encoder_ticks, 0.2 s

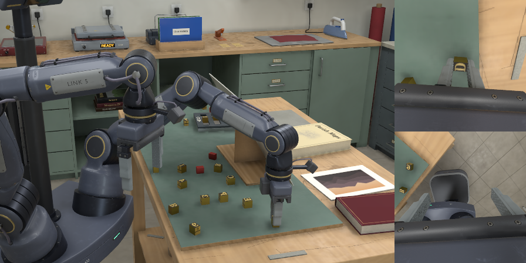R joints -16 13 11 77 -20 99 26, 415 -161 1127, 0 0 -100, 0 -100 0, 110. L joints -2 52 12 57 -30 78 47, 618 167 895, 0 0 -100, 48 -88 0, 23. Torso joints 435. Base. Camera 930 -982 1587, -40 84 -36, 90 43 0
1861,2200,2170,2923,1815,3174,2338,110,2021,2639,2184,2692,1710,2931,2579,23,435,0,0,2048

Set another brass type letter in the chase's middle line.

1861,2199,2170,2923,1815,3173,2338,110,2016,2632,2185,2681,1713,2948,2576,0,435,0,0,2048
